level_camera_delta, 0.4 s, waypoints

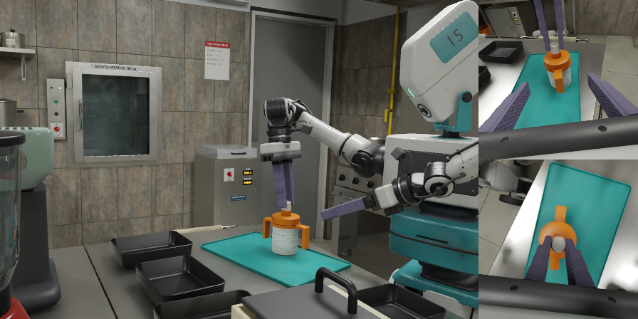R 136 262 1153, 12 98 -12, -67 -1 -75, 25. L 255 258 1058, -71 43 57, 63 0 78, 104. Base. Camera 407, 0 13 99, 100 -3 0

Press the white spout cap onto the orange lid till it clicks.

R500500501501500499535 L499500500500500500500 B500500500
